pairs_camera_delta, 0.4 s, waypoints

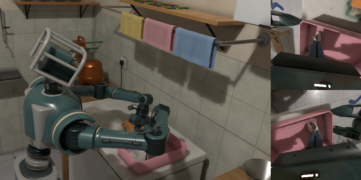R 60 288 1410, -33 89 30, -79 -9 -61, 3. L 0 248 1494, -26 95 17, 80 11 59, 2. Base. Camera 927, 8 -92 -39

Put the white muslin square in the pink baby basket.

R: position x=+55 y=+32 z=+53 rotation rx=-0.7 ry=-0.4 rz=+0.8 grip=-3 | L: position x=+55 y=+34 z=+53 rotation rx=-0.6 ry=-0.2 rz=+0.6 grip=-2 | base forward=+0 left=+0 turn_left=+0.0
